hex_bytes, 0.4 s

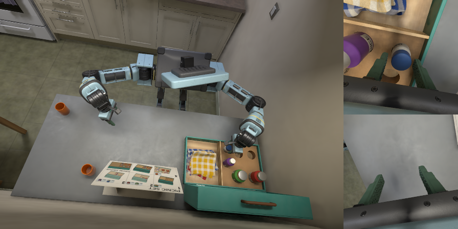R -209 927 402, 24 97 -3, -18 1 -98, 72. L 520 1016 271, 0 100 1, 12 -1 99, 52. Base. Camera 1111, 12 90 43, 99 -13 0

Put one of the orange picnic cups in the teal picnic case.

8008008008008008005848008017A8800800800873800800800
